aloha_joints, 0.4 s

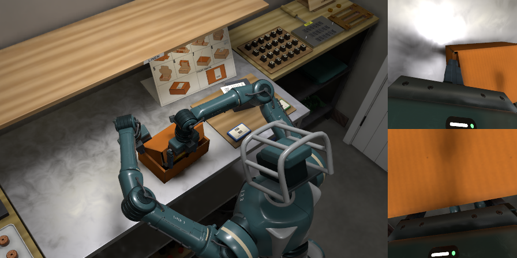R joints 124 9 -104 86 -56 85 -103, 415 24 89, 1 0 -100, -9 -100 0, 109. L joints 118 26 -111 69 -50 81 -159, 547 111 88, 0 -30 -95, -29 -91 29, 0. Torso joints 244. Base. Camera -200 783 1377, 40 -52 -75, -75 -66 7
[2.059, 0.454, -1.938, 1.211, -0.876, 1.416, -2.771, 0.00, 2.169, 0.151, -1.814, 1.509, -0.973, 1.485, -1.797, 1.00, 0.244, 0.000, 0.000, 0.000]

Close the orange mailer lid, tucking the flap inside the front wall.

[2.064, 0.474, -1.904, 1.175, -0.834, 1.459, -2.751, 0.00, 2.170, 0.152, -1.815, 1.509, -0.973, 1.486, -1.793, 1.00, 0.243, 0.000, 0.000, 0.000]
